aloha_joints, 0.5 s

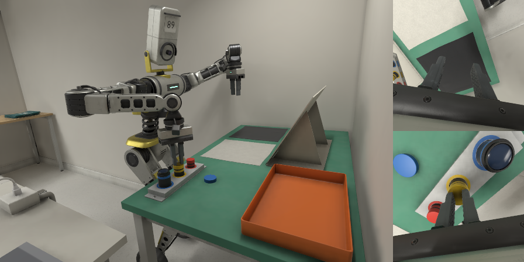R joints 72 88 -76 121 -93 86 -105, 331 -380 72, 1 -1 -100, -67 -74 0, 14. L joints 113 39 -89 104 -69 100 -68, 398 141 251, 0 0 -100, -71 71 0, 45. Torso joints 351. Base. Camera 718 -999 366, -43 87 -25, 90 43 -7
[1.972, 0.676, -1.553, 1.818, -1.197, 1.752, -1.180, 0.41, 1.248, 1.539, -1.335, 2.112, -1.632, 1.502, -1.830, 0.13, 0.351, 0.000, 0.000, 0.000]

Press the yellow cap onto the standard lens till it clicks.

[1.974, 0.675, -1.552, 1.814, -1.195, 1.755, -1.181, 0.41, 1.274, 1.414, -1.299, 1.998, -1.621, 1.571, -1.828, 0.49, 0.350, 0.000, 0.000, 0.000]
